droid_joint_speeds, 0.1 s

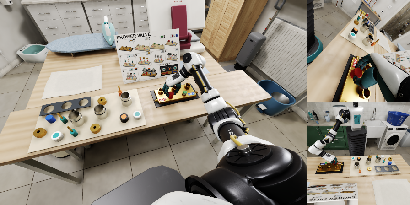R joints 30 40 80 73 -97 -66, 488 -396 63, 0 0 -100, 36 93 0, 24, tips 15 27 124, 24 66 125, 6 66 125, -10 43 56, -22 42 51. Torso joints 335. Base. Camera 81 -43 630, 54 -32 -78, -48 -88 2

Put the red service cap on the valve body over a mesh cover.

[-0.40, 0.18, 0.50, -0.03, 0.61, 0.93, 0.90, 0.012, 0.017, -0.013, 0.002, -0.013, -0.004, -0.003, -0.017, -0.008, 0.000, 0.000, 0.000, 0.000, 0.000, 0.000, 0.000, 0.000, 0.000, 0.00]
